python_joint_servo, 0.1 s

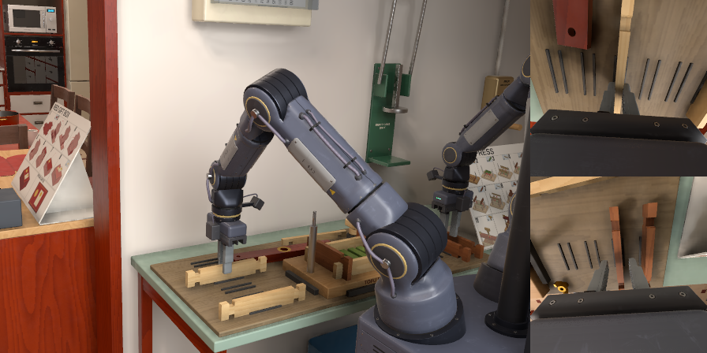R joints 16 24 -2 112 -28 41 2, 401 -334 868, 0 0 -100, 0 -100 0, 33. L joints 15 41 5 89 -31 50 -81, 514 302 847, 0 0 -100, -100 0 0, 11. Torso joints 499. Base. Camera -591 919 1402, 81 -53 -25, -53 -84 5
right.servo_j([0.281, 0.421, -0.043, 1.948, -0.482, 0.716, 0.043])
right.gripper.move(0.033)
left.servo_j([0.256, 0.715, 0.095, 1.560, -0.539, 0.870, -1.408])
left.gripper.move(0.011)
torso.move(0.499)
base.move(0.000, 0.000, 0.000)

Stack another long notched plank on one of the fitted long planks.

left.servo_j([0.231, 0.645, 0.114, 1.557, -0.515, 0.949, -1.410])
left.gripper.move(0.000)
